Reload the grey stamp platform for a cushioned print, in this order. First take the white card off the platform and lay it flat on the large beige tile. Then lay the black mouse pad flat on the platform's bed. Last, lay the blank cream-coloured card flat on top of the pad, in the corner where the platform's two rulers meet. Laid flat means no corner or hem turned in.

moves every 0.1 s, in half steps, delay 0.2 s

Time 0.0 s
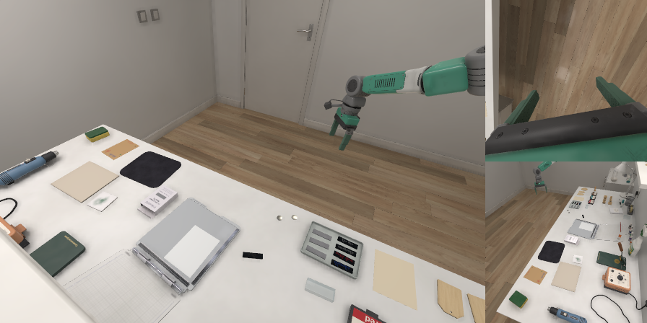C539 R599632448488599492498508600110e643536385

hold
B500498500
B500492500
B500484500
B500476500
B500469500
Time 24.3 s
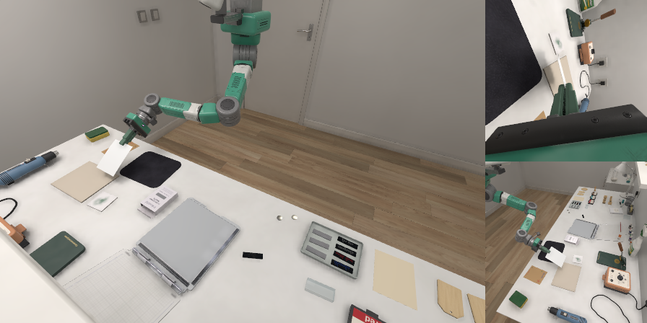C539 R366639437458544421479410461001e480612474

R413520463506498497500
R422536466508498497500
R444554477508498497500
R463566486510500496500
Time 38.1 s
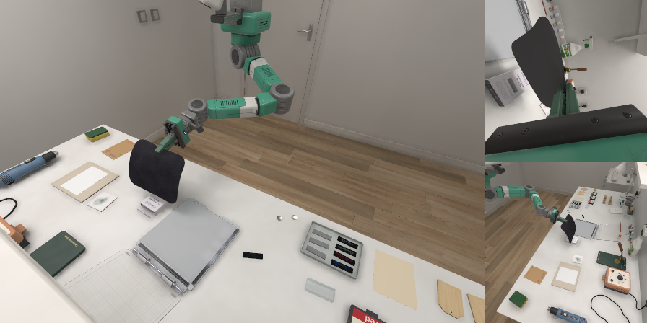C539 R431617395453526416487403477003e540596475

R542504398498504500500e488478490
R542504398500504500500
R541504400500504500500
R540506398500504500500
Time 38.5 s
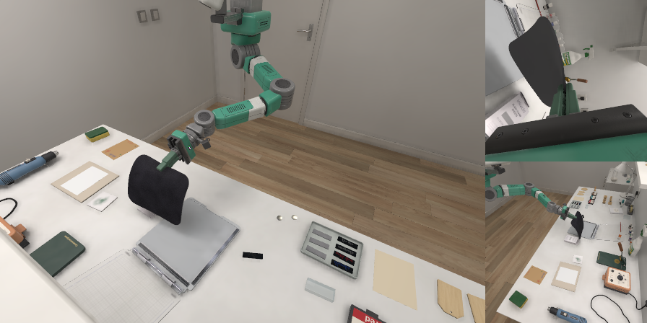C539 R441617370450526417487403478003e537590473

R540508398500504500500
R537522413
R528546433500502498500
R521564466
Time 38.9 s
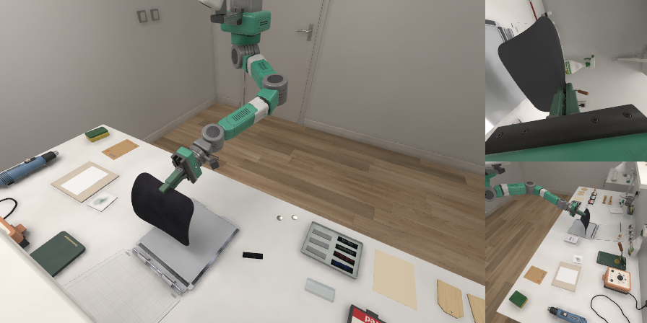C539 R449619349447525419487403478003e527585468

R519568503502500498500
R525562532506500497500
R534550549507500495500
R535548555511500492500
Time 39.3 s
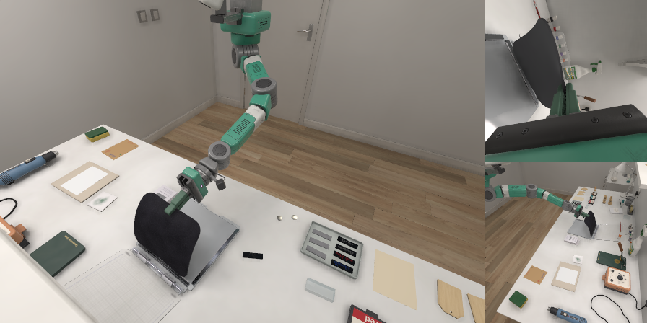C539 R453630347447527419485404478003e525592469

R533558555515500490500
R530568550518502487500
R527576542522502486500
R523576533522500486500
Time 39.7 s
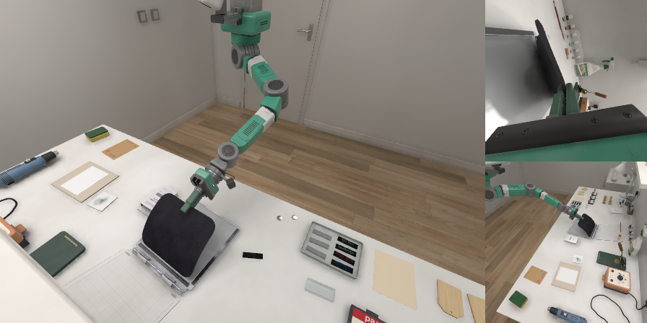C539 R461643359449538423479408468003e536590472

R516570524518500489500
R511556516513500492500
R508544513509500492500
R505528507507500495500
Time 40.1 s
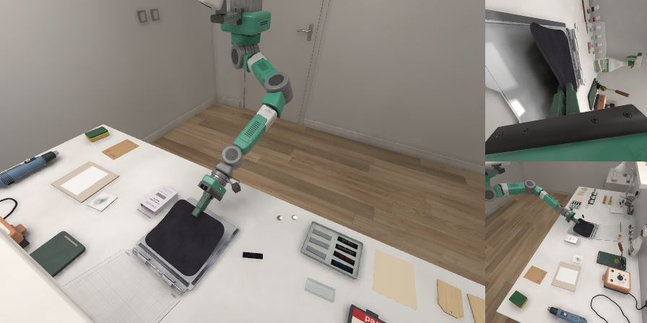C539 R465656364452550428473414458003e535586471

R501512504
hold
hold
hold
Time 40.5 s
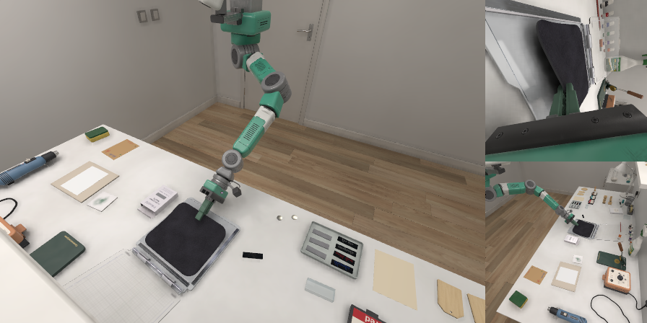C539 R466661366454554430471416455003e533585470

hold
R502500500500500500511
hold
R500500500
hold
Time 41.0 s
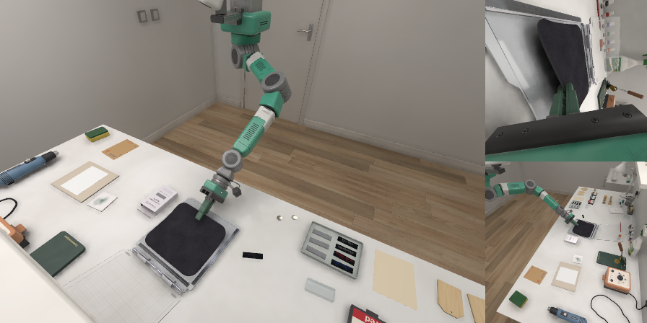C539 R466661366454554430471416455013e533585470

hold
Re502508500
Re509514507
Re511520508
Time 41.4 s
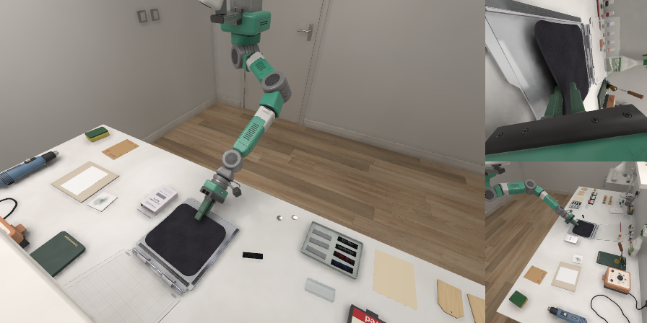C539 R466661366454554430470416455014e533586470

Re509522507
Re509524509
Re509534509
Re512544514
